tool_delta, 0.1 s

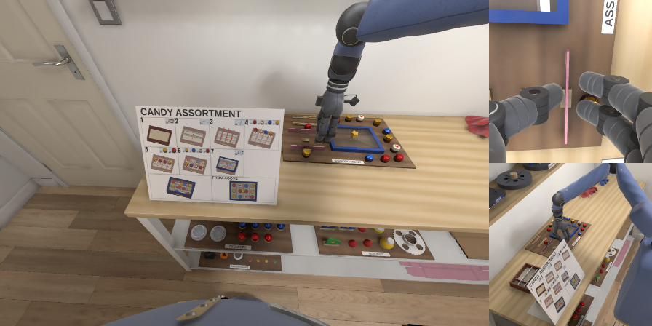R 288 472 560, -1 99 -10, -12 -10 -99, 13, tips 0 -18 176, 15 18 178, -15 17 178. Base. Camera 555, 0 74 67, 100 0 0

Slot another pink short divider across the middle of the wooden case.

R503499510500501496501t500499500i500500500 B500500500
